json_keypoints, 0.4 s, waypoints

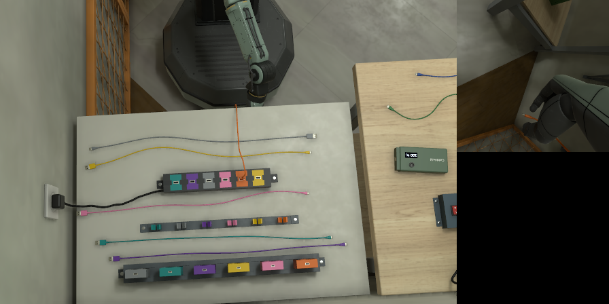R 484 6 523, 28 -72 -63, 68 61 -40, 15, tips 19 32 149, 21 80 150, 8 53 90, -13 49 80. Base. Camera 914 -53 2269, -20 1 -98, 5 100 0
{"arm": {"points": [449.7, 92.5, 598.5, 471.9, -5.1, 530.2, 495.5, 16.3, 516.2], "thumb": [19.4, 32.5, 148.6], "index": [20.5, 79.8, 149.9], "middle": [8.3, 53.0, 89.5], "ring": [-13.4, 48.5, 79.9]}, "base": [0.0, 0.0, 0.000]}

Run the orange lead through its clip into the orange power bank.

{"arm": {"points": [449.7, 92.6, 598.5, 475.0, -2.2, 528.3, 492.3, 13.4, 518.0], "thumb": [19.5, 39.6, 148.6], "index": [21.1, 73.4, 150.0], "ring": [-12.6, 48.5, 79.9]}}
